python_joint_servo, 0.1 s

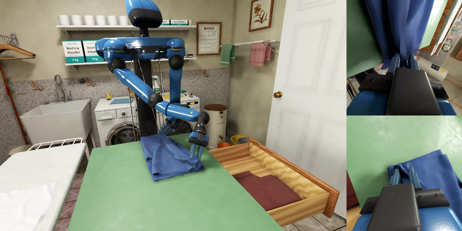R joints -38 48 36 -47 -81 58, 672 44 212, 51 -51 -69, -35 -86 37, 26. L joints -10 -22 126 51 -90 13, 294 3 205, 2 -79 -61, -5 -61 79, 26. Torso joints 651. Base. Camera 1342 -330 697, -88 35 -32, 38 92 -4
right.servo_j([-0.665, 0.833, 0.634, -0.813, -1.406, 1.019])
right.gripper.move(0.026)
left.servo_j([-0.169, -0.393, 2.199, 0.887, -1.568, 0.234])
left.gripper.move(0.026)
torso.move(0.651)
base.move(0.000, 0.000, 0.000)

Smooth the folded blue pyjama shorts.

right.servo_j([-0.690, 0.836, 0.698, -0.798, -1.473, 0.985])
right.gripper.move(0.035)
left.servo_j([-0.060, -0.390, 2.236, 0.904, -1.675, 0.196])
left.gripper.move(0.035)
